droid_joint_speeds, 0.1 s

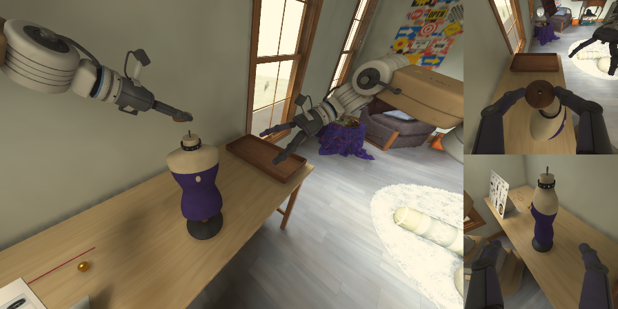R joints 107 26 -91 53 -69 57 133, 499 -114 400, -7 82 -56, 100 7 -2, 126, tips 0 -75 146, 0 74 147. L joints 123 44 -87 106 -56 5 -149, 506 134 492, 60 -56 -57, -68 -73 0, 44, tips 0 29 146, 0 -32 146. Torso joints 519. Base. Camera 109 0 645, 81 0 -58, 0 -100 0

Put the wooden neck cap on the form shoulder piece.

[0.00, 0.00, 0.00, 0.00, 0.00, 0.00, 0.00, 0.00, 0.000, 0.000, 0.000, 0.000, 0.000, 0.000, -0.13, 0.05, 0.01, 0.22, 0.11, -0.07, -0.03, 0.77, 0.000, 0.000, 0.000, 0.000, 0.000, 0.000, 0.000, 0.000, 0.000, 0.00]
